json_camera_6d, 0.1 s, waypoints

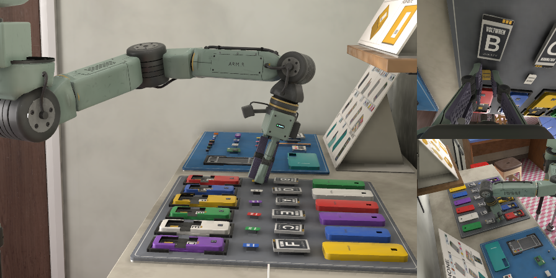R 115 77 1400, -30 94 18, 2 19 -98, 15. Base. Camera 369, 1 -98 -19
{"arm": {"position": [0.115, 0.077, 1.400], "rotation": [0.953, 0.292, 0.079, 0.022, 0.191, -0.981], "gripper": 0.015}, "base": [0.000, 0.000, 0.000]}

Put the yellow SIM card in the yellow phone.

{"arm": {"position": [0.115, 0.067, 1.397], "rotation": [0.953, 0.292, 0.078, 0.022, 0.190, -0.982], "gripper": 0.012}, "base": [0.000, 0.001, 0.000]}
